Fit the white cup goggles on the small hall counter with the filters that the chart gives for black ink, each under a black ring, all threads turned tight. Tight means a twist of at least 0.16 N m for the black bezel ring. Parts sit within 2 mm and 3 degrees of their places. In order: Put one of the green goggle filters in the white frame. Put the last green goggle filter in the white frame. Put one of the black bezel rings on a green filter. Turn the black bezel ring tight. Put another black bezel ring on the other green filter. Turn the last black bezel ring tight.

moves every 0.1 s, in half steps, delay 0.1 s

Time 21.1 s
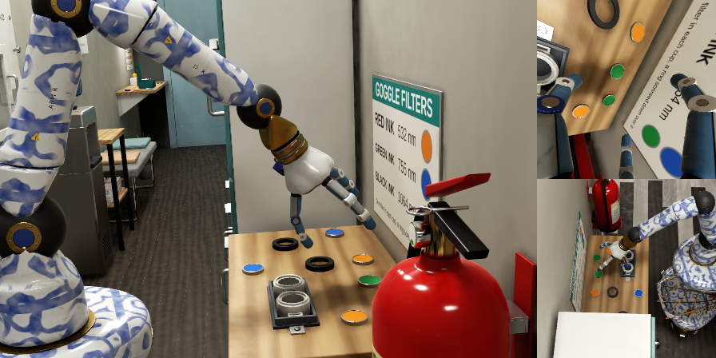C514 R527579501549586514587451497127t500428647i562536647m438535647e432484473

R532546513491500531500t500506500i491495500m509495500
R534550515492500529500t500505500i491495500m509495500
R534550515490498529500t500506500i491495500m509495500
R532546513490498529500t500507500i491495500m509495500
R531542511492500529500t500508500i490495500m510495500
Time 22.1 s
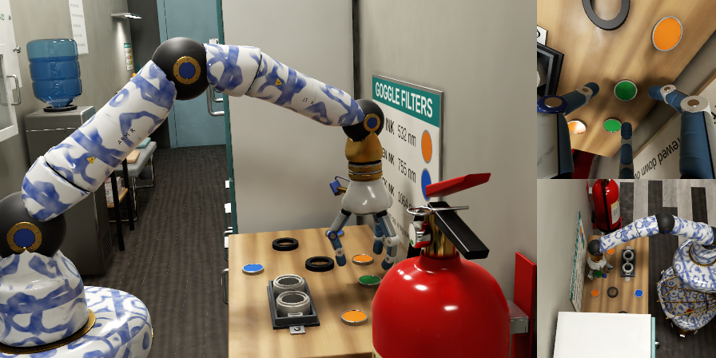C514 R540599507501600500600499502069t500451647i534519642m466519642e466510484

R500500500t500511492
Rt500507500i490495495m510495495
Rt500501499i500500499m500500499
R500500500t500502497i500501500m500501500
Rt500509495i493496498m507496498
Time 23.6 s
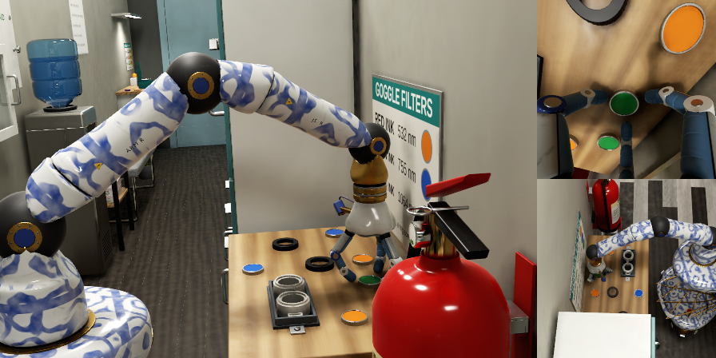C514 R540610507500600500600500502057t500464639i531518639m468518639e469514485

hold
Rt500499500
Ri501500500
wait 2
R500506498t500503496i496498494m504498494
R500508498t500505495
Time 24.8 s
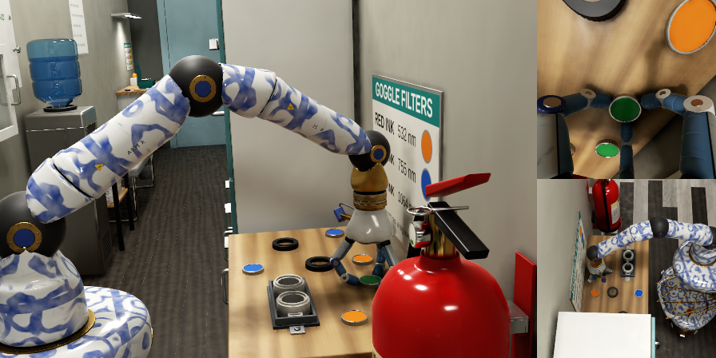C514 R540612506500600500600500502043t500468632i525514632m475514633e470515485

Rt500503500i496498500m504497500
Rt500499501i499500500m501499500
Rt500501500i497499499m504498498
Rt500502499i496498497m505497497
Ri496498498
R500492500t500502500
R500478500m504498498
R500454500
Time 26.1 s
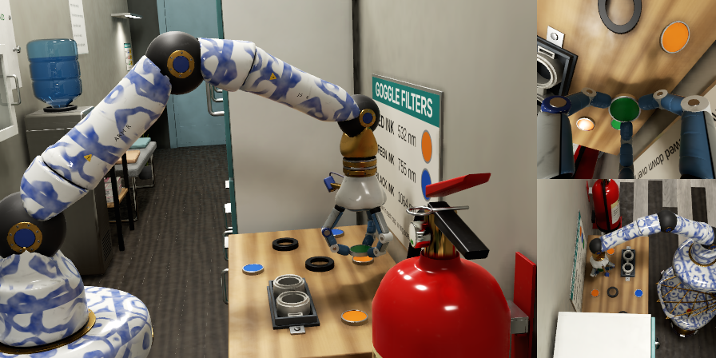C514 R532593504501600500600499502040t500469633i523513632m477513632e459501481

R399488475
R397498473
R405502476
R416502480
R438502485
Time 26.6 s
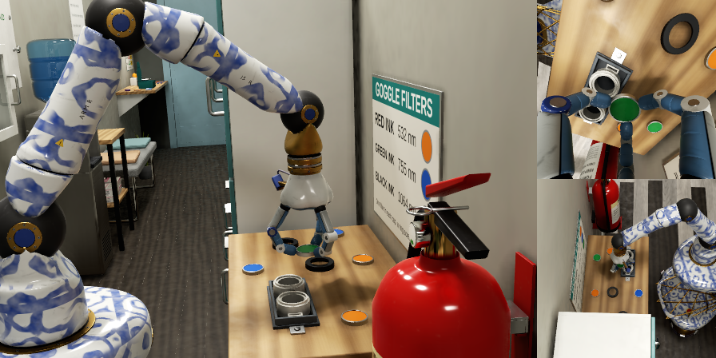C514 R507592498501600500600499503040t500469633i523513632m477513632e440488476

R461502490
R481502495
hold
hold
Rt500503498i497498499m503498499
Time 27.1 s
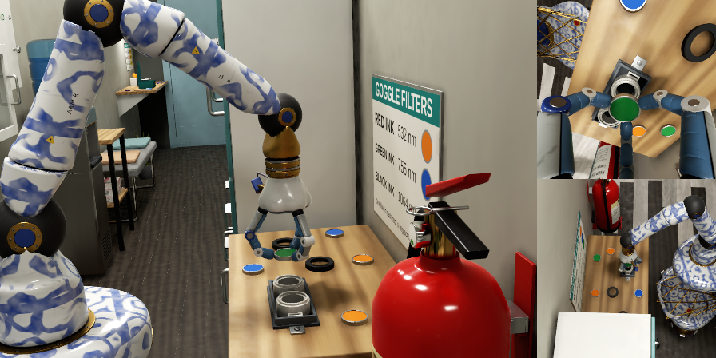C514 R502592496500600500600500503040t500469633i523513632m477513632e437486475

hold
hold
hold
R500512498
R500524498
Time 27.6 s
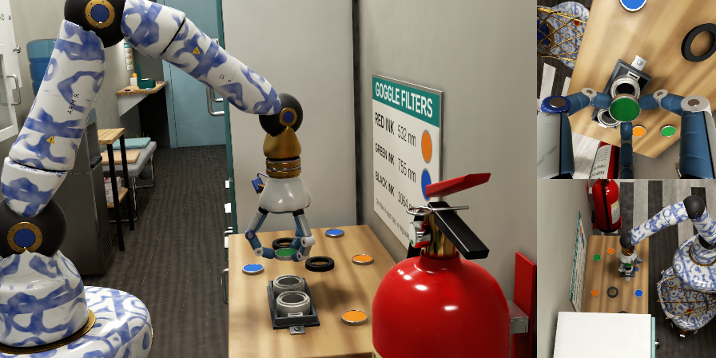C514 R502593496500600500600500503039t500470632i523513632m477513632e437486475

R502534498
R502538498
R500536500
R498530500
R498518500
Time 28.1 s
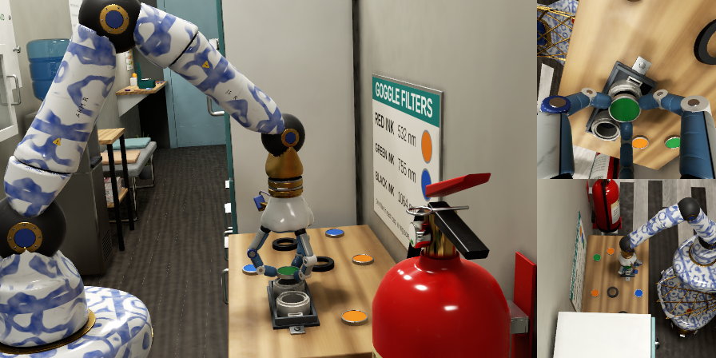C514 R502602496500600499600500503039t500470632i523513632m477513632e442489477

R500512500
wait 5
Rt500501500i498499500m502499500
Rt500500501i499500500m501500500
R500500500t500499501i501500500m499500500
Rt500498503i502501500m498501500
Ri502501500m498501500
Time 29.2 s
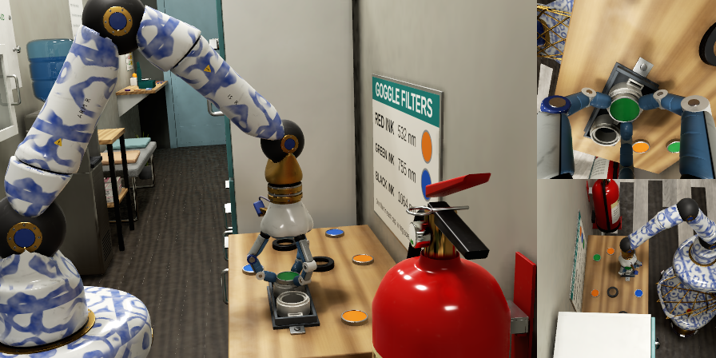C514 R502603496500600500600500503041t500469632i524513632m476513632e442489477

Rt500497505i503502500m497501500
Rt500488510i507504506m493504506
Rt500489507i506504506m493504506
Rt500488506i505503505
Rt500493502
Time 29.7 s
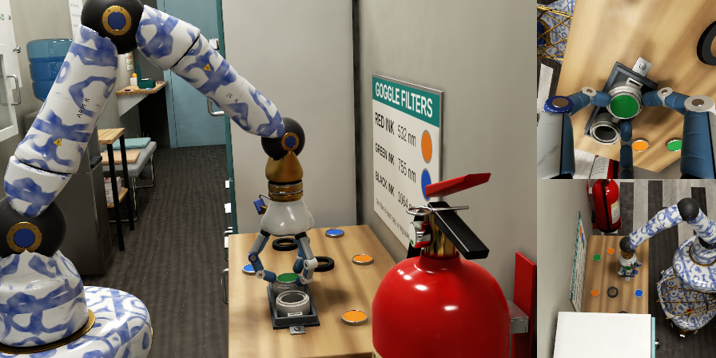C514 R502602496500600500600501503053t500467637i531517637m469517638e442489477

Rt500494501
Rt500492502
Rt500500501
Rt500503500
hold
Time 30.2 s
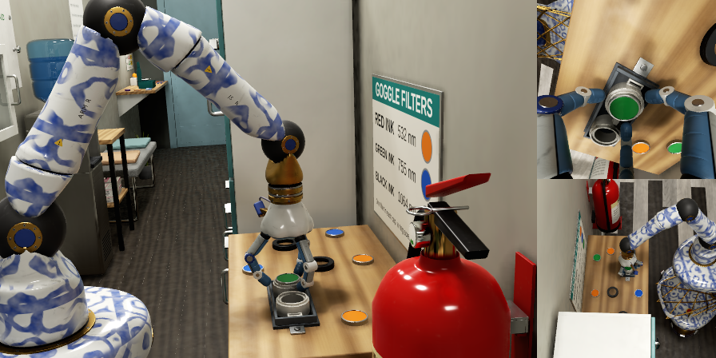C514 R502604496500600499600500503060t500460639i532518638m468518638e443489477

R500494500
R500482500
R500466500
R521456493
R557456482
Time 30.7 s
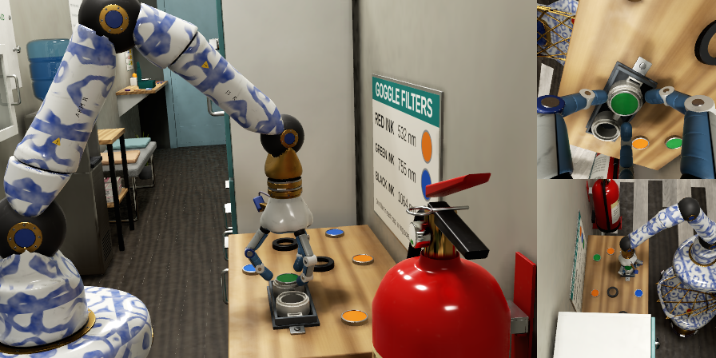C514 R502599496500600500600500503057t500463638i532518638m468518638e440488476

R587468470500498500500
R602486467500496500500
R610498464500494500500
R612504464
R604510467500498498500
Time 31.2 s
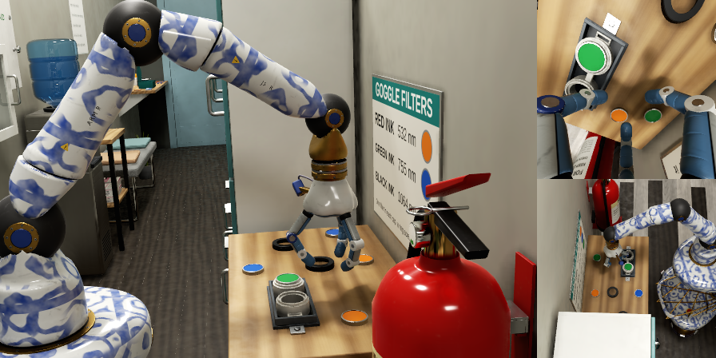C514 R527593488499600500600501506057t500463638i532518638m468518638e457498474

R592516469
R570524476
R538530487
R515526496
R504514499
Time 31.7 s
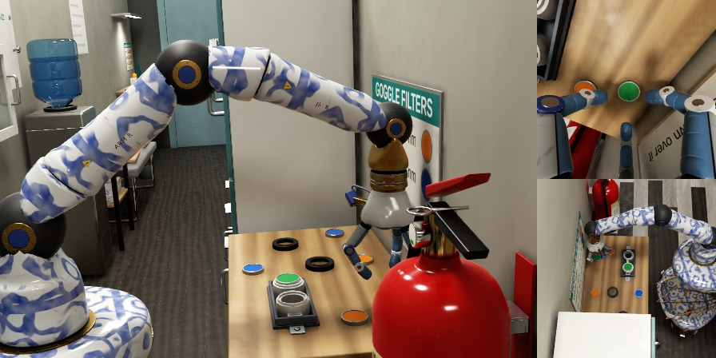C514 R544599483499600500600501507057t500463638i532518638m468518638e469510473

hold
hold
hold
hold
R498514502
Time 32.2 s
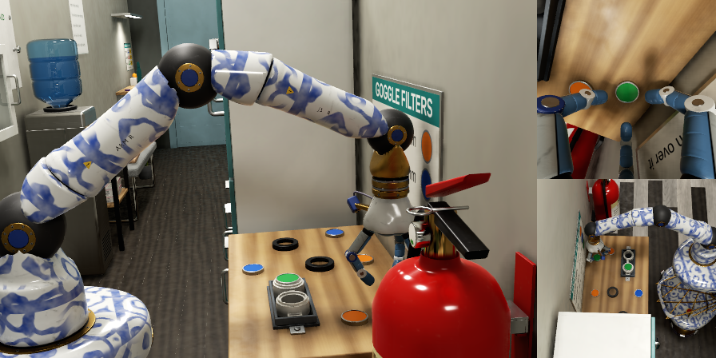C514 R545600483500600500600500506057t500463638i532518638m468518638e469510473

R498530502
R500542502
R504544501
R504536501
R504522501
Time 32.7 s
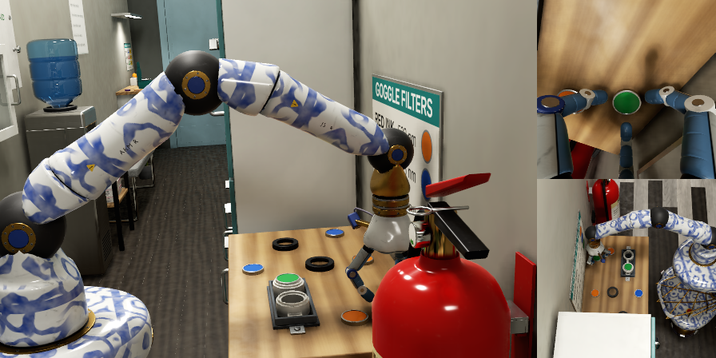C514 R545609483500600500600500506057t500463638i532518638m468518638e471513474

R502510500
R502504500
Rt500500501
Ri500501501
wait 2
R500506500t500504496i496498494m504498494
R500508500t500505494
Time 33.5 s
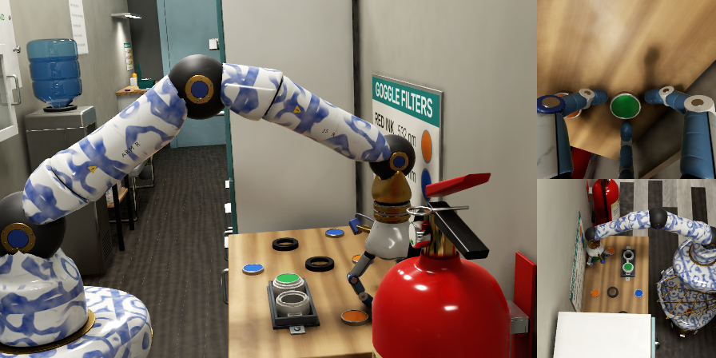C514 R545610483500600500600500506056t500463638i531518637m469518637e472514474

R500510500t500505495i496498495m504498495
R500506500i496498499m504498499
R500504500i496498500m504498500
R502504500t500501500i496497500m504498500
Rt500502500i496497500m505497500
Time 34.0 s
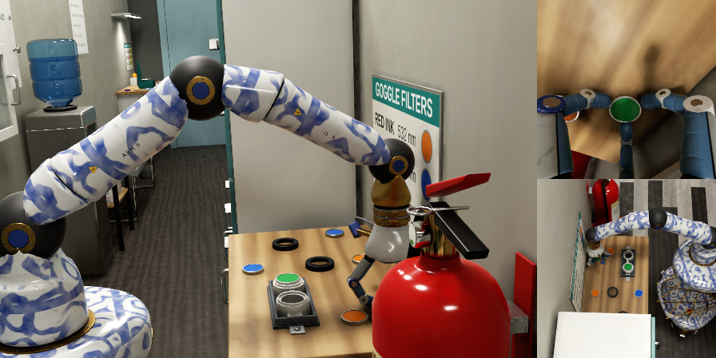C514 R545612483500600500600500506043t500468632i525514633m475514633e472515474

Rt500503500i496498500m505497500
Rt500499501i499500500m501500500
Rt500501500i497499498m503498498
Rt500502499i495498497m504498497
Rt500503499
R496492499t500503499
R492476499m504498498
R488450498
